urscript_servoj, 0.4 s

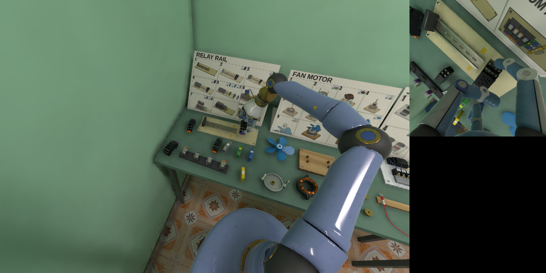R joints 25 68 74 78 133 -69 -56, 585 200 70, -7 35 -93, 14 -92 -36, 63, tips 0 28 102, 41 19 148, -41 19 148. Torso joints 469. Base. Head 20 53. Camera 10 176 686, 57 21 -80, 35 -94 0
servoj([0.4405, 1.1933, 1.2991, 1.3621, 2.3161, -1.1968, -0.9802])
rq_move(142)
set_thumb([0.000, 0.028, 0.102])
set_index([0.041, 0.019, 0.148])
set_middle([-0.041, 0.019, 0.148])
set_torso([0.469])
set_base([0.000, 0.000, 0.0000])
set_head([0.3523, 0.9214])

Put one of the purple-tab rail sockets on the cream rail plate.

servoj([0.4386, 1.2129, 1.2808, 1.3735, 2.2968, -1.1682, -0.9782])
rq_move(168)
set_thumb([0.000, 0.029, 0.102])
set_index([0.024, 0.016, 0.145])
set_middle([-0.025, 0.016, 0.146])
set_base([0.000, 0.000, -0.0002])
